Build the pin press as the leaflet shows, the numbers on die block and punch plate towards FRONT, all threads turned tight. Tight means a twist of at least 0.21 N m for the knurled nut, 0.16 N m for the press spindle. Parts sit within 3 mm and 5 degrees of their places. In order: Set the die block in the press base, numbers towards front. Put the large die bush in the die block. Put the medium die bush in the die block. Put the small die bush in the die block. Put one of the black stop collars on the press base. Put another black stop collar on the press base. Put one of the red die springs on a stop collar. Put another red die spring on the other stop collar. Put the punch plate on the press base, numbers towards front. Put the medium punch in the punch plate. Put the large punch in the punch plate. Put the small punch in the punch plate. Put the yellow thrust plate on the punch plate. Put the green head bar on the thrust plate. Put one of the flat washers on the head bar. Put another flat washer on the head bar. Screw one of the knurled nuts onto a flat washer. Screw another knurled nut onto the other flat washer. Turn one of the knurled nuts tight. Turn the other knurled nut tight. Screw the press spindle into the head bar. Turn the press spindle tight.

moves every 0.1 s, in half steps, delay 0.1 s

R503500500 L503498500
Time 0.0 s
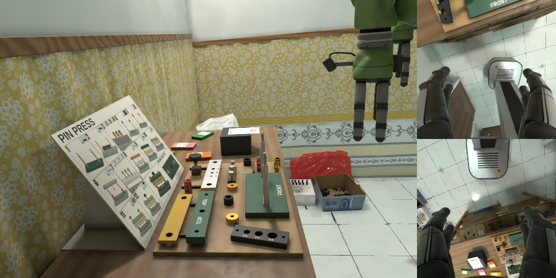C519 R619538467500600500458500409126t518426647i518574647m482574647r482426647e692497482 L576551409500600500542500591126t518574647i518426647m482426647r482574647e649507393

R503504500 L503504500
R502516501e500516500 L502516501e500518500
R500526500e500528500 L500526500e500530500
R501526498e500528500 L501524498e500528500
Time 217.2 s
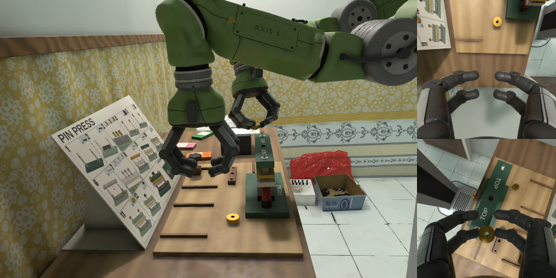C519 R527561452510588454403498476023t518480631i518520630m482521631r482479631e595499479 L491557379500600500599500488024t519520630i518480631m482480631r482520631e566513380

R516510505500516497500r500506497
R504506501
hold
hold
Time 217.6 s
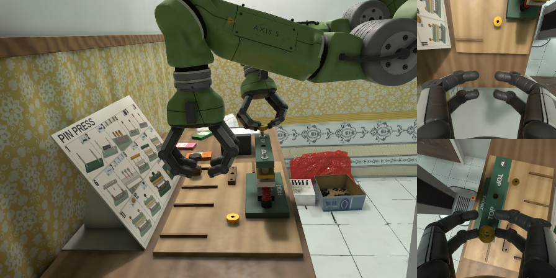C519 R530562453506588453401500487023t518480631i518520630m482521631r482480631e603500479 L491558379500600500599500488024t519520630i518480631m482480631r482520631e566513380

hold
Rm500493497
Rr500506498
hold
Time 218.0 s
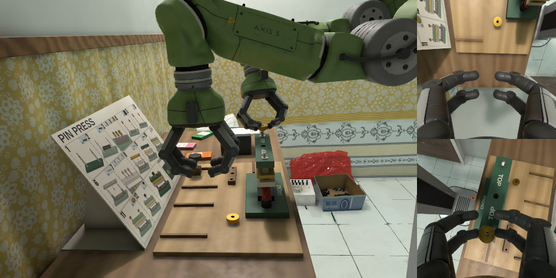C519 R531562453506588453401500487023t518480631i518520630m482521631r482480631e603500479 L491557379500600500599500488024t519520630i518480631m482480631r482520631e566513380

hold
R502502501496500502500e503512500
R503504500494500505500m500493497r500507497
R503506500
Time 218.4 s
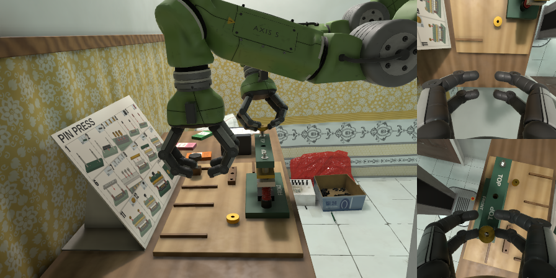C519 R530563453506587451401499487023t518480631i518520630m482521631r482479631e603501479 L491558379500600500599500488024t519520630i518480631m482480631r482520631e566513380

R503508500
R502508501m500492497
R503508500
R503506500
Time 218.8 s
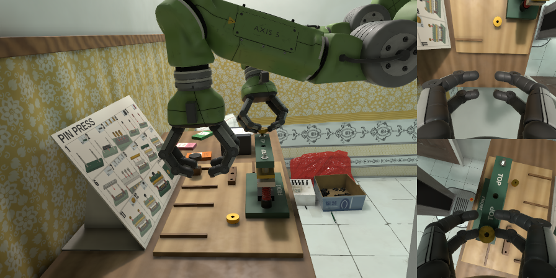C519 R530565453505587451401498487023t518480631i518520630m482521631r482480631e604503479 L491558379500600500599500488024t519520630i518480631m482480631r482520631e566513380

hold
hold
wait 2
Rt500494500i500506500m500497497r500501498
Rt500493500i500507500m500499497r500498499
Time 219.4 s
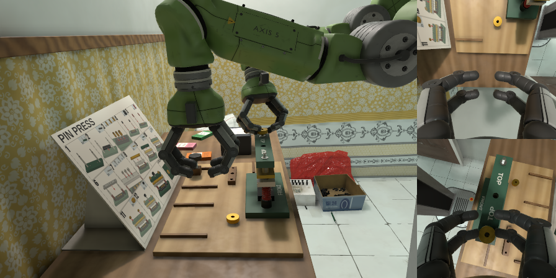C519 R530565453505587451401498486024t518480631i518520630m482521631r482480630e604503479 L491558379500600500599500488024t519520630i518480631m482480631r482520631e566513380

Rm500500497r500497499
Rm500501498r500497500
Ri500501500r500496500
Rm500501499r500496501
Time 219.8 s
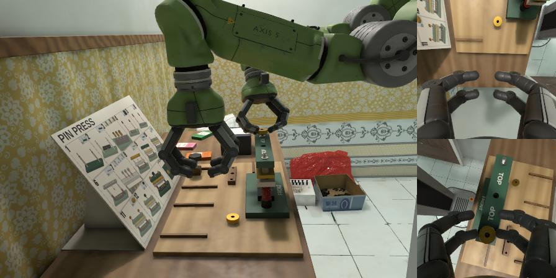C519 R530565453505587451401498486037t518474631i518527631m482523629r482477629e604503479 L491558379500600500599500488024t519520630i518480631m482480631r482520631e566513380

Rm500501500
Rm500502501
hold
Rm500502502
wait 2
R501486506
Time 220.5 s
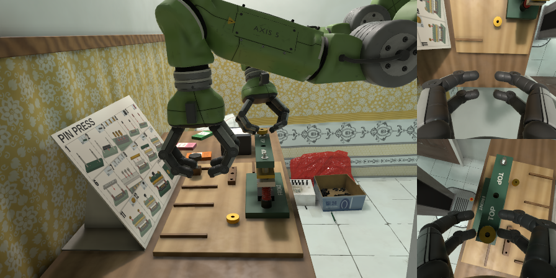C519 R530565453505587451401498487037t518473631i518527631m482526630r482474630e604503479 L491558379500600500599500488024t519520630i518480631m482480631r482520631e566513380

R497476513503500500500 L503502502499498502500t500499500i500501500
R485474536510500500500 L507514513499482502500t500497499i500504498m500504498r500496498
R474480560519500502500 L513528525500460500500t500499500i500501500m500502500r500498500
R466484580523500503500 L518548542500436500500t500498500i500503499m500503499r500497499
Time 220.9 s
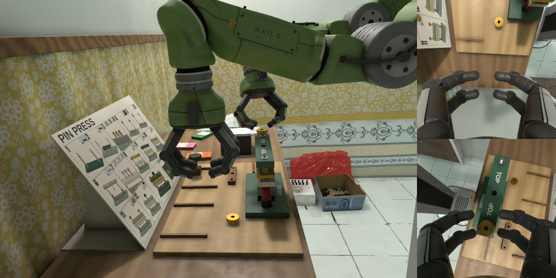C519 R529562457505588453401498486037t518473631i518527631m482526631r482474630e603501479 L491559380500600500600500493022t519519630i518481630m482480630r482519631e567514381

R463486587526500502500 L523562556500418500500t500501501i500499501m500500501r500501501
R460486591526500502500 L526568561500410500500m500499501
R460488591528500504500 L526570561502408501500
R462488589528502504500 L528570559500406503500
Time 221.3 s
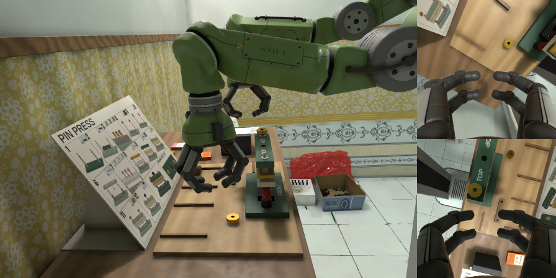C519 R520559476503595470401499486037t518473631i518527631m482526631r482474630e594500481 L495572391501600499587500548020t519518631i518482630m482482630r482518630e572516383

R461488586529502502500 L528570559500406503500
R461490586529500502500 L528570559502408501500
R465492582528500504500 L526568555502414501500
R471498564520500503500 L520558543502432501500
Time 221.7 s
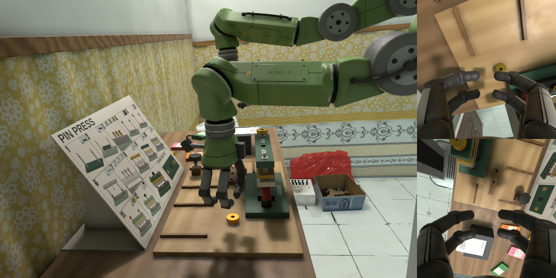C519 R512557495502599489401500486037t518473631i518527631m482526631r482474630e585500484 L501587404500600499535500594021t519519631i518482631m482481631r482519631e575518385

R481506541513500503500 L514544528502456501500
R493504519509500502500 L507522513502478501500
L505506504
hold
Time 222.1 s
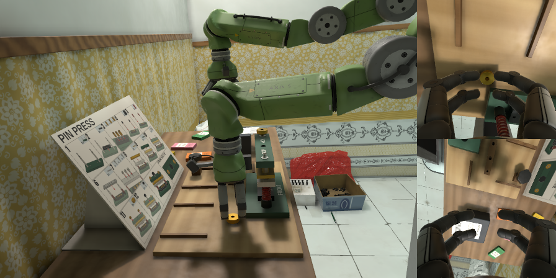C519 R507557506501600499401501487037t518473631i518527631m482526631r482474630e581501486 L504597411500600500499500600021t519519631i518482631m482481631r482519631e575520387

hold
R501500498
hold
R501500498 L498498499
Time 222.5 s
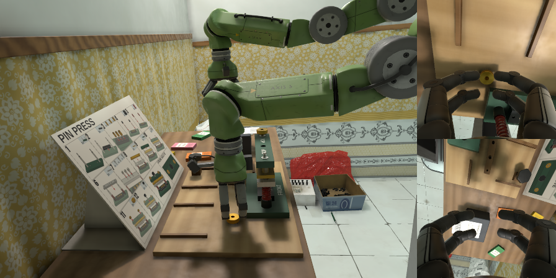C519 R507557506500600500401500487037t518473631i518527631m482526631r482474630e581501485 L504597411500600500499500600021t519519631i518482631m482481631r482519631e576520387

R501500498
R501500498
hold
hold
Re500490500 L502514501e493490502
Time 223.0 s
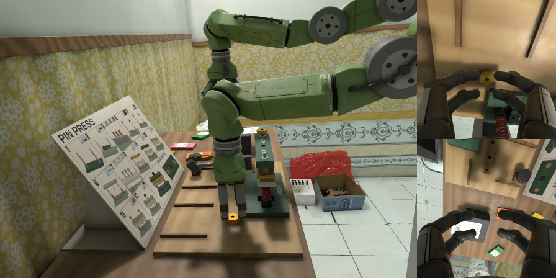C519 R507558506500600500401500487037t518473631i518527631m482526631r482474630e581501485 L504597411500600500499500600021t519519631i518482631m482481631r482519631e576520387

L502528501e492494504
L502532501
L503528500
L500512500
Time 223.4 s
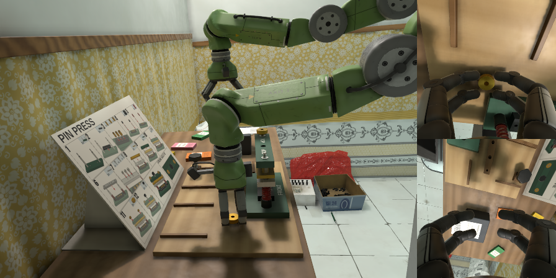C519 R507558506500600500401500487037t518473631i518527631m482526631r482474630e581500485 L504602411501600500499500600021t519519631i518482631m482481631r482519631e574519387

L504504498
hold
Lt500497500i500503500m500503500r500497500
Lt500494500i500505500m500505500r500495500
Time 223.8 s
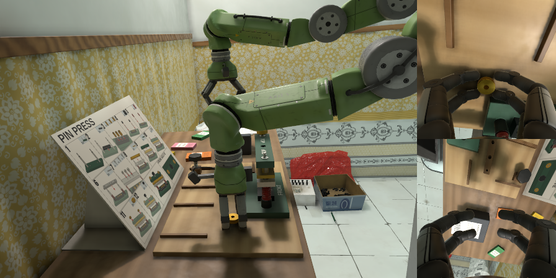C519 R507558506500600500401500487037t518473631i518527631m482526631r482474630e581500485 L504604411500600500499500600021t519519631i518482631m482481631r482519631e574520387

Li500505500m500505500r500495500
Lt500496500i500505500m500505500r500495500
Lt500497500i500504500m500505500r500495500
Lt500500499i500501500m500501500r500499500
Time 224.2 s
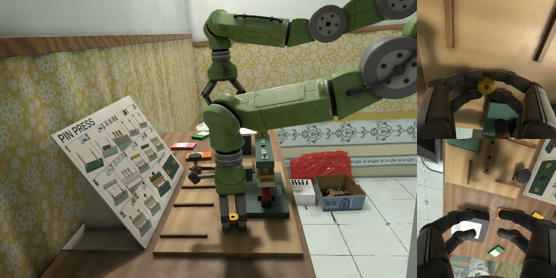C519 R507558506500600500401500487037t518473631i518527631m482526631r482474630e581500485 L504604411500600500499500600011t519513631i518487631m482486631r482514631e574520387

Lt500496497i500509495m500509495r500491495
Lt500494496i500512493m500512493r500488493
Lr500489494
Lt500495498i500508497m500507497r500492497
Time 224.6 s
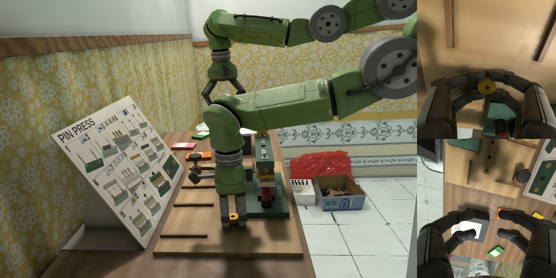C519 R507558506500600500401500487037t518473631i518527631m482526631r482474630e581500485 L504604411500600500499500600003t519510629i518491629m482492628r482508629e574520387

Li500506498m500505499r500494498
Lt500497499i500504499m500503500r500495499
Lt500498499i500503499m500502500r500497499
Lt500500499i500501500m500501500r500499500
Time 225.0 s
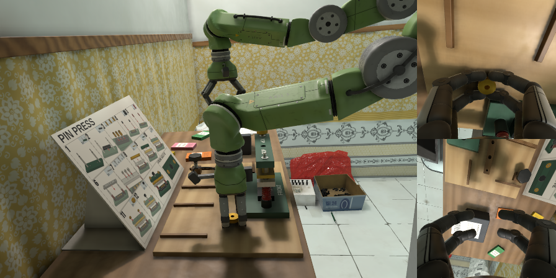C519 R507558506500600500401500487037t518473631i518527631m482526631r482474630e581500485 L504604411500600500499500600002t519510630i518492630m482492630r482508630e574520387

Lm500500499r500499499
Lm500500499
Lt500499500i500501499r500499499
R502498497499496502500t500503500i500497500m500497500r500502501 L500496500t500500501m500499500r500500499
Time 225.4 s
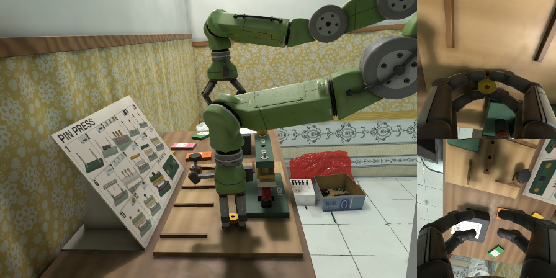C519 R507558506500600500401500487037t518473631i518527631m482526631r482474630e581500485 L504604411500600500499500600004t519511629i518491630m482491630r482509630e574520387

R507500491499482502500t500506500i500495500m500495500r500505501 L500478500i500500499r500501500
R511500483500464500500m500495500r500505500 L503454500
R516500472500440500500i500495500m500495500r500505500 L503426500t500499499r500499500
R518500463502420501500t500502500i500496500m500496500r500504500 L503404500i500502500m500501500
